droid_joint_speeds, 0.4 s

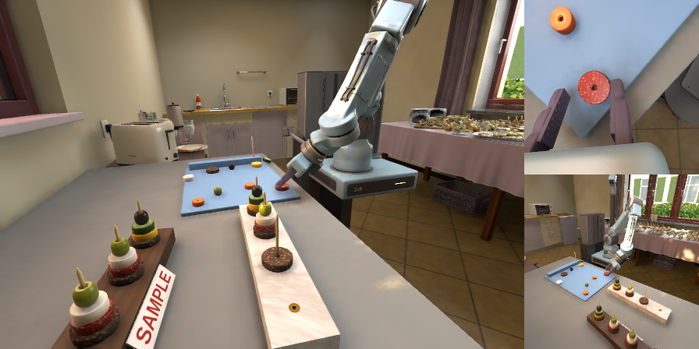R joints 11 35 -36 126 -57 36 -58, 287 -354 41, -43 -52 -74, -77 64 0, 48. Torso joints 483. Camera 903 -577 269, -92 22 -32, 24 97 -4

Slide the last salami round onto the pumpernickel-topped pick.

[0.04, 0.08, -0.01, -0.02, 0.00, -0.09, 0.04, 0.33, -0.002]
